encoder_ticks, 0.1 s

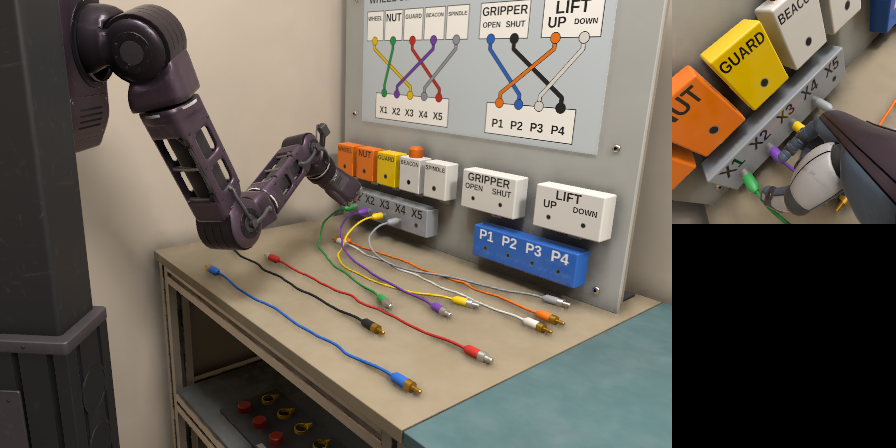R joints 13 14 21 98 -8 -68 111, 538 -420 106, 87 6 -49, -17 -90 -40, 17, tips 12 19 104, 13 60 105, 5 36 62, -8 34 55, -18 32 49. Torso joints 760. Base. Camera -761 -495 408, 96 7 -28, 8 -100 1
2201,2206,2287,3166,1957,1277,3314,17,12,19,104,13,60,105,5,36,62,-8,34,55,-18,32,49,760,0,0,2048

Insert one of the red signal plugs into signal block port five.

2077,2282,2289,3233,2112,1364,3187,17,13,19,105,12,61,105,5,37,62,-8,34,55,-18,32,50,760,0,0,2048
